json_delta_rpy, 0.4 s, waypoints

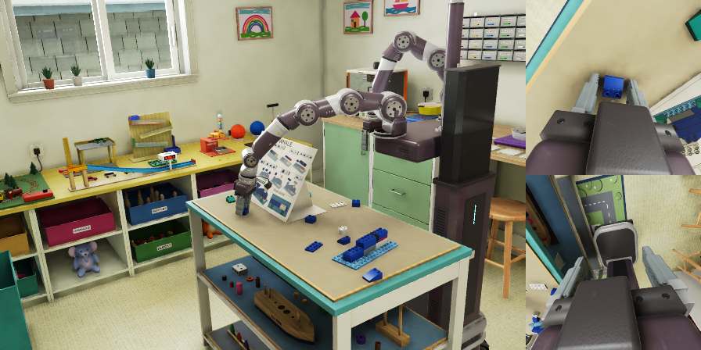R 349 -22 165, 0 0 -100, 0 -100 0, 94. L 356 686 28, 18 12 -98, 56 -83 0, 49. Base. Camera -1186 1510 731, 82 -49 -31, -53 -85 -5

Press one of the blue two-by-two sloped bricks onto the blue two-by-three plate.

{"right": {"position": {"x": -0.1, "y": 0.2, "z": 0.0}}, "left": {"position": {"x": -0.3, "y": -0.5, "z": -0.7}, "rotation": {"roll": 0.1, "pitch": 0.0, "yaw": 0.0}, "grip": 0.01}}
